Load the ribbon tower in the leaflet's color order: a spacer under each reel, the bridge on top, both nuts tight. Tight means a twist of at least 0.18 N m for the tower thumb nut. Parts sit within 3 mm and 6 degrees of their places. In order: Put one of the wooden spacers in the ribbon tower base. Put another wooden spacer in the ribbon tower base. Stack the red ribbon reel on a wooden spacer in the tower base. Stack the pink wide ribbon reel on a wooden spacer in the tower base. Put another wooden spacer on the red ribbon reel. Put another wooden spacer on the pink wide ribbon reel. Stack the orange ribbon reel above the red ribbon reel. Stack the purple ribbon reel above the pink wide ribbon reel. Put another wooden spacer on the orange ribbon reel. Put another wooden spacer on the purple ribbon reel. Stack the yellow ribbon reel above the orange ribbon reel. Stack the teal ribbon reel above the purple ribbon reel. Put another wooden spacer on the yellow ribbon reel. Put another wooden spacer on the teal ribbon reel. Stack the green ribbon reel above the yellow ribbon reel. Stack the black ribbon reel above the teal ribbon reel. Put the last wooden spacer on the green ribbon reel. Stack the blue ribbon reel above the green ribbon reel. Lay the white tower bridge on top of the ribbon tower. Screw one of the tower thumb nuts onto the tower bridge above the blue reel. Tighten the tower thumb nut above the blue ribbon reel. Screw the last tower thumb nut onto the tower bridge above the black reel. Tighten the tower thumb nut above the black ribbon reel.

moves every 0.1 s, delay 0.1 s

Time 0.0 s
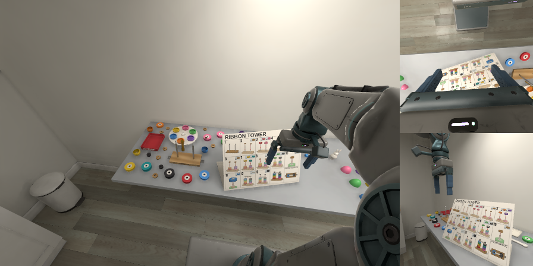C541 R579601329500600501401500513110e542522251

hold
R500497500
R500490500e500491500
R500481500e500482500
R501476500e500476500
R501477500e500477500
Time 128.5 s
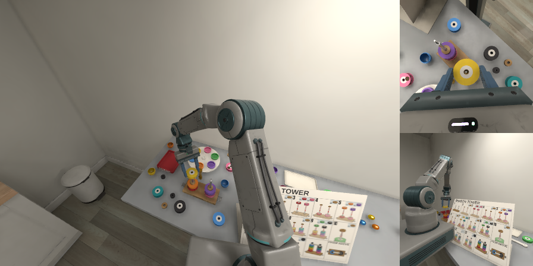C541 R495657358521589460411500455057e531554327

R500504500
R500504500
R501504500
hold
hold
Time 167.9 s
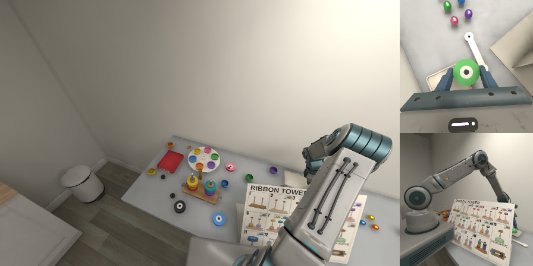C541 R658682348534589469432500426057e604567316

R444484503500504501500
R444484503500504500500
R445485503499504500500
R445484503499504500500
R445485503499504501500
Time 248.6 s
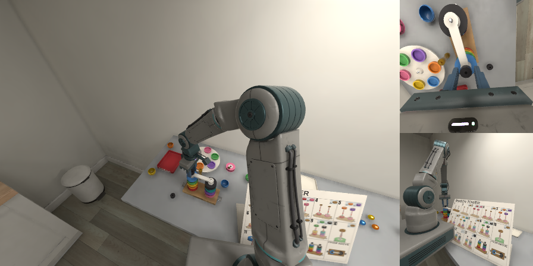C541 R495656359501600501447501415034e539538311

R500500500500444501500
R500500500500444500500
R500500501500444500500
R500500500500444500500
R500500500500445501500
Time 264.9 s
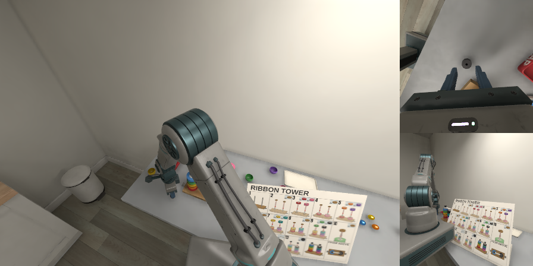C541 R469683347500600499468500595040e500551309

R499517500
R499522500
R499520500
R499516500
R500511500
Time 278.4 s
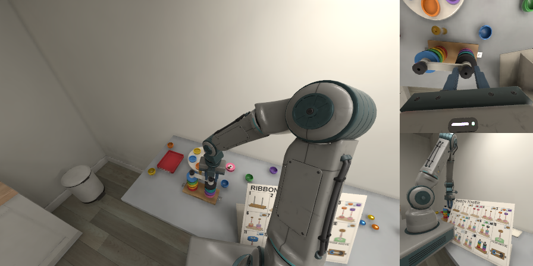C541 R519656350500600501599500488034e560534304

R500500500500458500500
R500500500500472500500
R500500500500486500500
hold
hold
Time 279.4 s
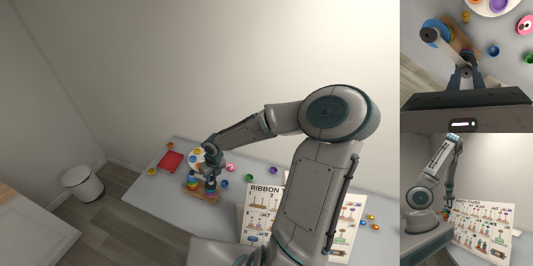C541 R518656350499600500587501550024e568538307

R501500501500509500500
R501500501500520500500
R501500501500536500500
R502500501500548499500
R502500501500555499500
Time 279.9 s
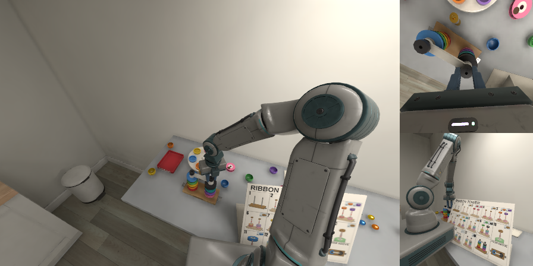C541 R518656350499600501598501518024e565536306

R502500501500557499500
R502500501500557499500
R502500501500557499500
R502500501500557499500
R502500501500557499500
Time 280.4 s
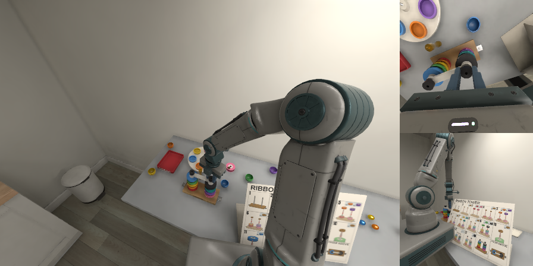C541 R518656350499600501570501429024e555533302

R502500501499557499500
R502500501499558499500
R502500501499558499500
R501500501499557499500
R501500501499557499500
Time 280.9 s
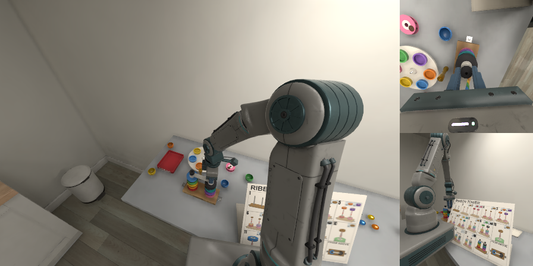C541 R519656350500600501489501401024e548531299

R502500501499557499500
R502500501499557499500
R502500501499557499500
R502500501500557499500
R502500501500557499500
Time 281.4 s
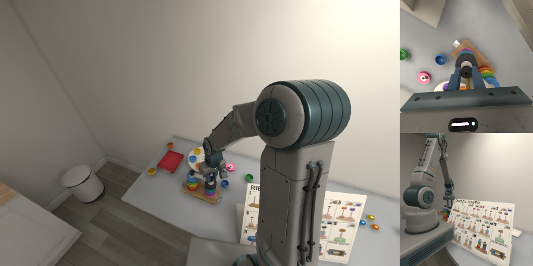C541 R519656349500600500407500462024e541530297

R502500501499558499500
R502500501499558498500
R502500501499557498500
R502500501500557498500
R502500501500557498500
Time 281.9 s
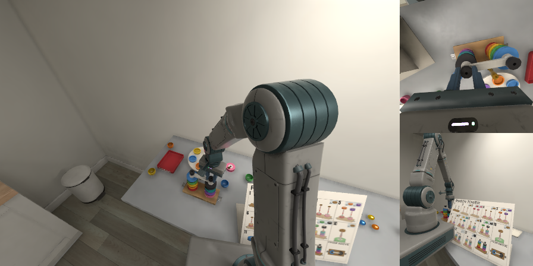C541 R518656349499600499412500548024e536530296

R502500501500557498500
R502500501500557498500
R502500501499558499500
R502500501499558499500
R502500501499557499500
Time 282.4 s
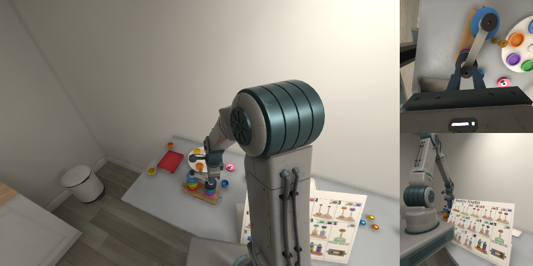C541 R518656350499600500502500600024e531530294

R502499501499557499500
R502499501499556499500
R502499501499548499500
R502499500499537499500
R502499500499523499500
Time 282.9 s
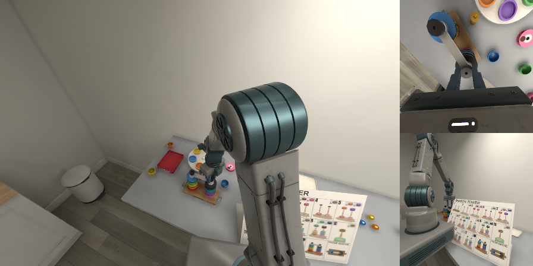C541 R518656350499600501579501561024e525531292

hold
hold
hold
R502499500500500499515
R502499500500500500510
hold
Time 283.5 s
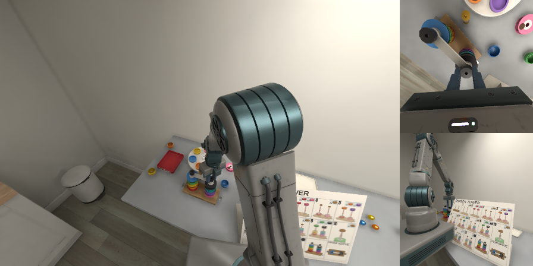C541 R519656350499600501587500550033e524531292

hold
R500500500499496499500
R500500500500486499500
R500500500500473500500
R500500500500459501500
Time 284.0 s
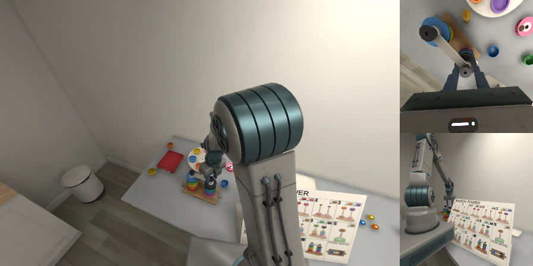C541 R519656350499600500585500553034e524531292

R500500500500449501500
R500500500500445501500
R500500500500444500500
R500500500500444500500
R500500500499444501500
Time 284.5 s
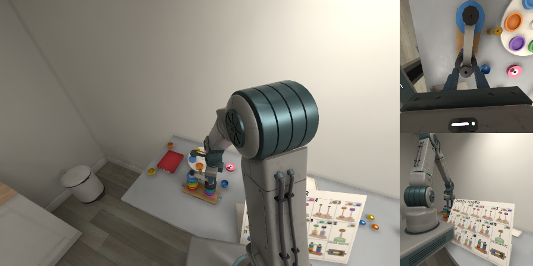C541 R519656350499600500512500599034e529530294

R501500500499444501500
R501500500500444501500
R500500500500444501500
R500499500500444500500
R500500500500444500500
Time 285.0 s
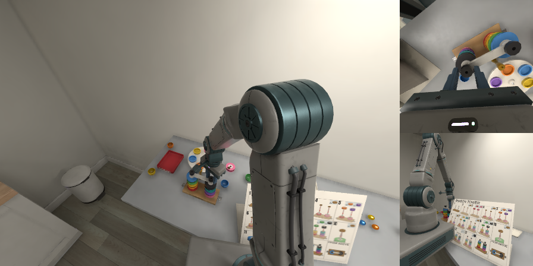C541 R519656350500600499431500573034e535530295

R500500500500444501500
R500500500500444501500
R501500500500444500500
R500500500500444500500
R500500500499444500500
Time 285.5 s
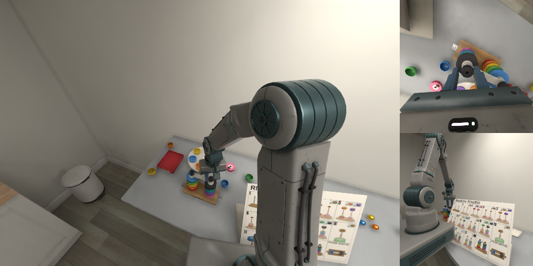C541 R519656350501600500404501473034e540530297

R500500500499444501500
R500500500500444501500
R500500500500444501500
R500500500500444500500
R500500500500444500500
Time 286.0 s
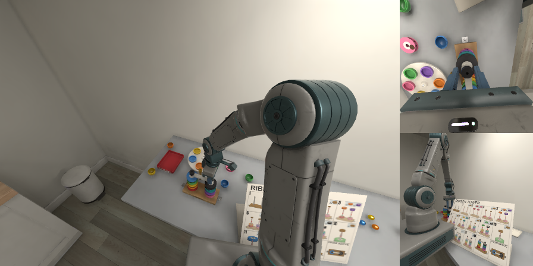C541 R519656350501600500469500405034e545531299

R500500500500444501500
R501500500500444501500e519503506
R501500500500444501500
R500500500500444500500
R499500500500444500500
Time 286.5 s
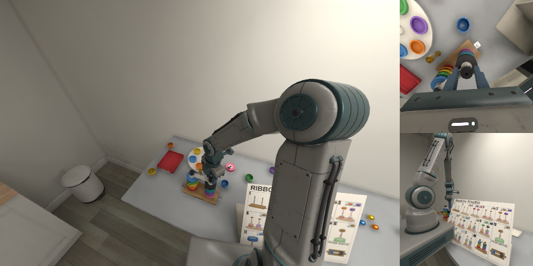C541 R519656350500600501562501421034e553532301

R499499500500444501500
R501500500499444501500
R501500500500444501500
R500500500500448500500
R500500500500458500500
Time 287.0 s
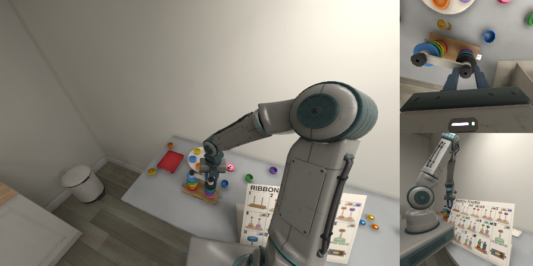C541 R519656350499600500600501508034e563536305

R500500500500471500500
R500500500500486501500
hold
hold
hold
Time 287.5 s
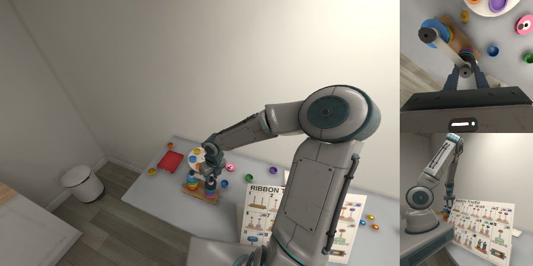C541 R519656350499600500587501550034e568538307

R500500500500500500466
hold
hold
hold
R501500501500501499500
R501500501500509499500
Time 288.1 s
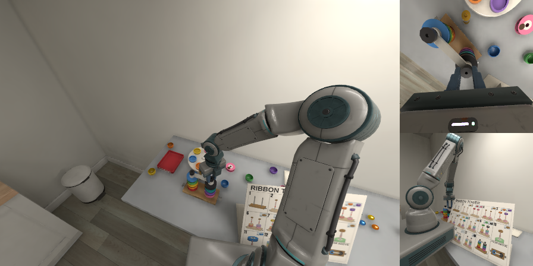C541 R518656350499600500587501550024e568538307

R501500501500520499500
R502500501500535499500
R502500501500548499500
R502500501500555499500
R502500501500557499500
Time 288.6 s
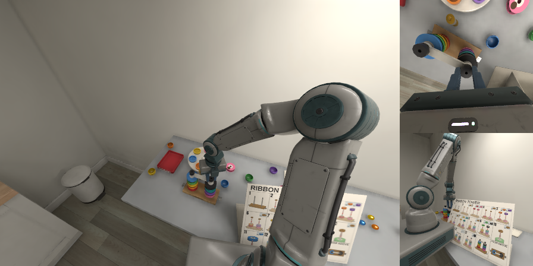C541 R518656350499600500600501508024e563536305

R502500501500557499500
R502500501500557498500
R502500501500557498500
R502500501499558499500
R502500501499558499500
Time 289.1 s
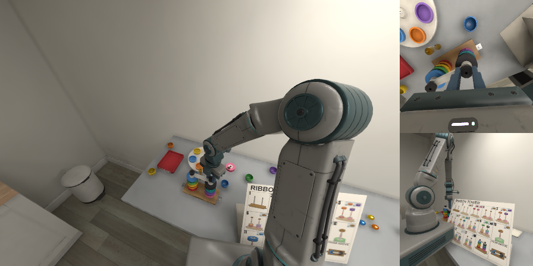C541 R518656350499600501570501429024e554532301

R502500501499557498500
R502500501499557498500
R502500501500557499500
R502500501500557499500
R502500501500557499500
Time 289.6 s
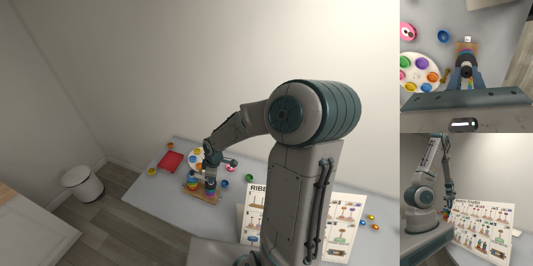C541 R519656350500600501470501405024e546531299

R502500501500557499500
R502500501500557499500
R502500501499557499500
R502500501499557499500
R502500501499557498500
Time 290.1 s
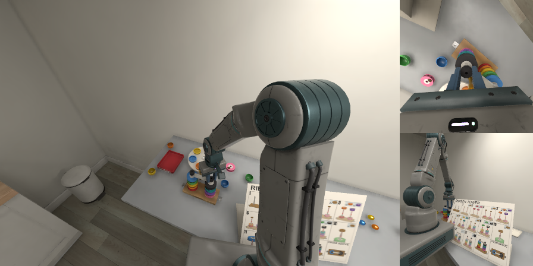C541 R519656350500600500407500463024e541530297

R502500501500558498500
R502500501500558498500
R502500501500557498500
R502500501500557498500
R502500501499557498500
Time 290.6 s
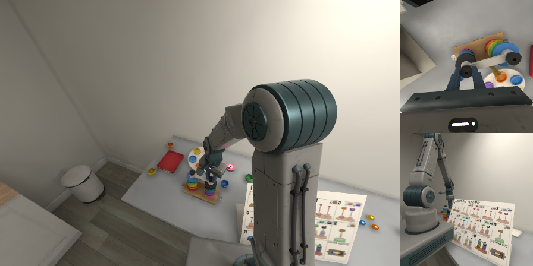C541 R518656349499600499418500557024e535530296

R502500501499557498500
R502500501499557499500
R502500501499557499500
R502500501499557498500
R502500501499557498500
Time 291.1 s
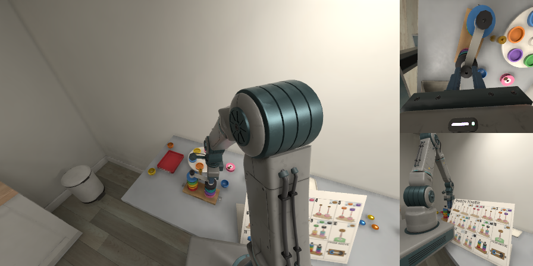C541 R518656350498600500511500599024e530530294

R502500501499557499500
R502500501500549499500
R502499501500537499500
R502499501500522499500
hold
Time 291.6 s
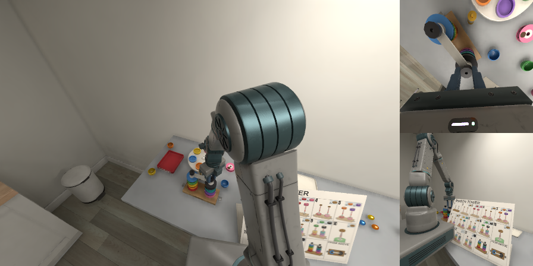C541 R518656350499600501582501557024e524531292

hold
hold
R501500500500500500500
hold
hold
hold
R500500500
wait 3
R500500500500500500514
R500500500500500500510
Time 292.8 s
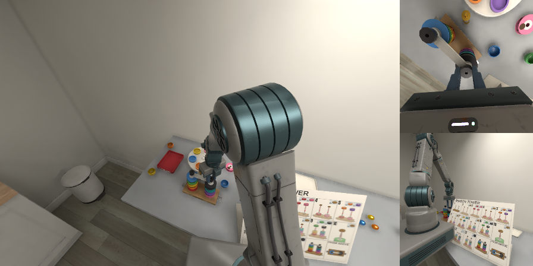C541 R518656350499600500587501550024e524531292

hold
hold
R501500500500499500500
R501500500500491499500
R501499500500479499500
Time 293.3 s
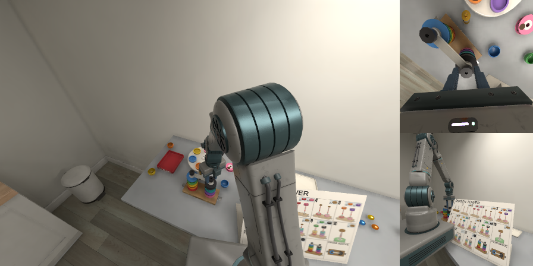C541 R518656350499600500587501550034e524531292

R501499500500464500500
R501499500500452501500
R501500500500446501500
R500500500500444501500
R500500500500444500500
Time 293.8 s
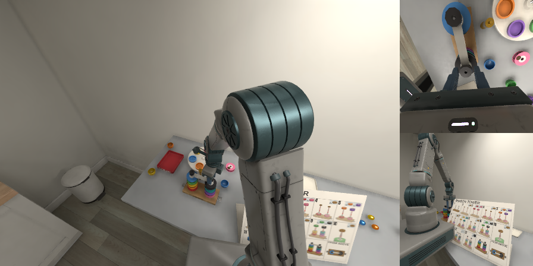C541 R519656350499600500539500592034e528530293

R500500500500444500500
R500500500499444500500
R500500500499444501500
R500500500500444501500
R501500500500444501500
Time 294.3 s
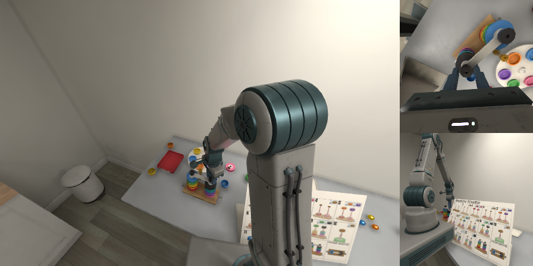C541 R519656350500600499445501583034e533530295

R501499500500444500500
R500500500500444500500
R500500500500444501500
R500500500499444501500
R501500500499444500500
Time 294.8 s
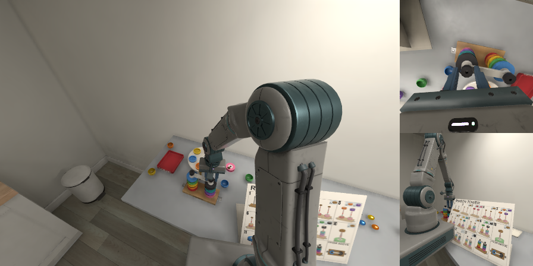C541 R519656350500600500400500500034e538530297

R500500500500444500500
R500500500500444501500
R500500500500444501500
R500500500500444501500
R500500500500444500500
